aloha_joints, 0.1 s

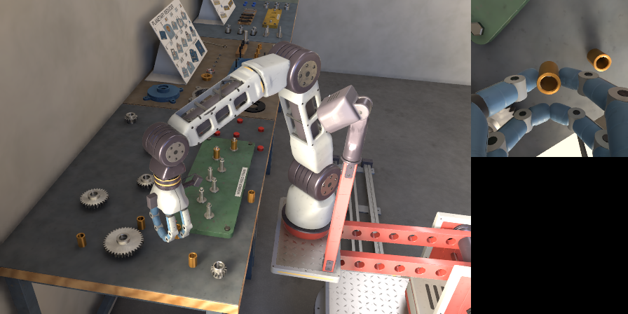R joints -49 16 93 0 71 -91, 664 397 73, 0 0 -100, -76 65 0, 15, tips 18 -16 146, 18 15 146, -18 6 142, -18 -6 142. Torso joints 185. Base. Camera 403 1161 826, 12 -82 -55, -99 -17 3
[-0.855, 0.286, 1.623, 0.000, 1.232, -1.585, 0.12, 0.018, -0.016, 0.146, 0.018, 0.015, 0.146, -0.018, 0.006, 0.142, -0.018, -0.006, 0.142, 0.185, 0.000, 0.000, 0.000]

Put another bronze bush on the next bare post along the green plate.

[-0.799, 0.182, 1.713, 0.000, 1.245, -1.676, 0.00, 0.018, -0.002, 0.141, 0.018, -0.004, 0.138, -0.018, -0.003, 0.139, -0.018, 0.003, 0.138, 0.185, 0.000, 0.000, 0.000]
